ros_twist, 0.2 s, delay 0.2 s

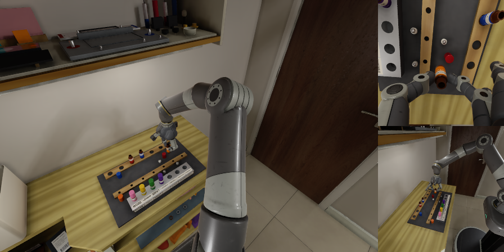R 643 -170 115, 7 1 -100, 99 15 7, 19, tips 0 -22 176, 30 101 174, 0 20 178, -30 97 175. Base. Camera 11 109 841, 64 -42 -65, -56 -83 0

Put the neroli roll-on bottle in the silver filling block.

twist: {linear: {x: -0.226, y: 0.121, z: -0.011}, angular: {x: 0.02, y: 0.02, z: 0.16}}
gripper: {position: 0.004}
thumb: {thumb_x: 0.000, thumb_y: 0.000, thumb_z: 0.000}
index: {index_x: 0.000, index_y: -0.019, index_z: 0.012}
middle: {middle_x: 0.000, middle_y: 0.000, middle_z: 0.000}
ring: {ring_x: 0.000, ring_y: 0.000, ring_z: 0.000}
cmd_vel: {linear: {x: 0.000, y: 0.000}, angular: {z: 0.00}}
